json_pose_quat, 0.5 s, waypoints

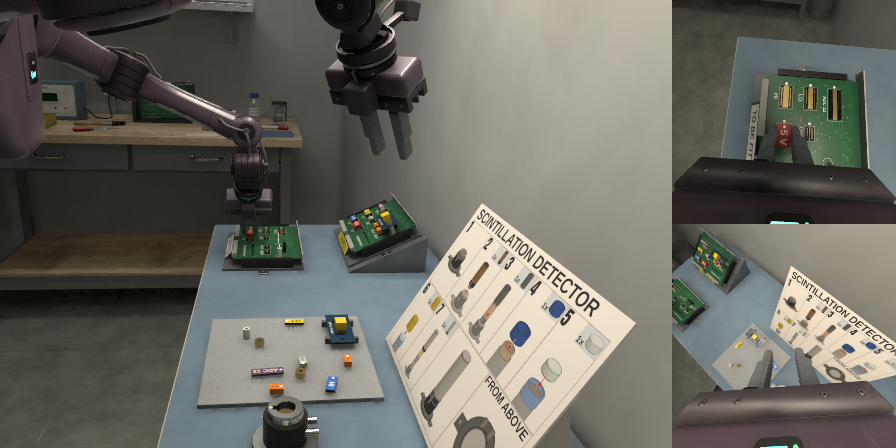R 568 -231 1192, 43 25 -87, 52 -86 1, 31. L 540 439 853, 13 44 -89, 96 -28 0, 18. Base. Camera 226 -865 1321, 37 87 -32, 93 -38 4
{"right": {"position": [0.568, -0.231, 1.192], "rotation": [0.067, -0.930, -0.261, -0.249], "gripper": 0.031}, "left": {"position": [0.540, 0.439, 0.853], "rotation": [0.141, -0.776, -0.585, -0.188], "gripper": 0.018}, "base": [0.000, 0.000, 0.000]}

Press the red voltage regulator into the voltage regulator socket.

{"right": {"position": [0.567, -0.232, 1.192], "rotation": [0.071, -0.930, -0.260, -0.250]}, "left": {"position": [0.540, 0.439, 0.847], "rotation": [0.144, -0.773, -0.590, -0.186], "gripper": 0.000}}
